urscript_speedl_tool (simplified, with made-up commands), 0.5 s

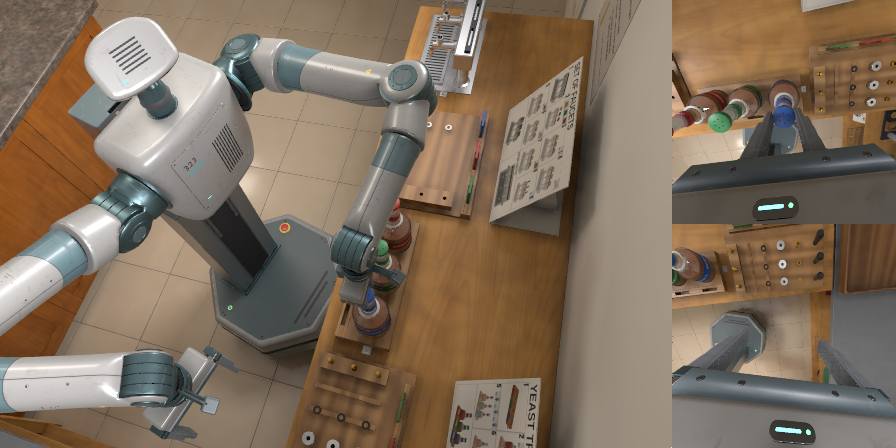R -384 962 122, 0 100 0, -52 0 -85, 128. L -88 1079 361, -1 100 0, -28 0 -96, 40. Base. Camera 1345, -13 89 45, 99 14 0

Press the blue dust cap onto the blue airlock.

right: speedl(in_tool([0.000, 0.000, 0.000, 0.00, 0.00, 0.00]), a=5)
right: rq_move(0)
left: speedl(in_tool([0.000, -0.001, 0.010, 0.00, 0.00, 0.00]), a=5)
left: rq_move(194)
set_base([0.000, 0.000, 0.000])
